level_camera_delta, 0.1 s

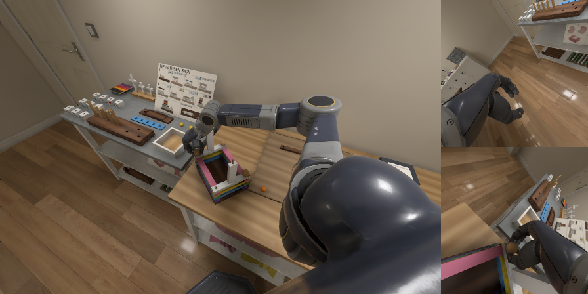R -102 532 485, 18 98 8, -94 14 31, 22, tips 14 28 124, 23 66 125, 6 65 125, -10 41 57, -22 41 52. L -537 402 -21, 0 100 0, 70 0 -72, 32, tips 15 -23 124, 23 -70 125, 7 -70 125, -10 -40 66, -22 -39 59. Base. Head -34 46. Camera 653, 0 72 69, 100 0 0

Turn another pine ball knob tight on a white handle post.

R498500499500541500485t502510498i499496499m500496498r500501499l500500499 L500500500500500500501t500500500i500500500m500500500r500500500l501500499 B500500500
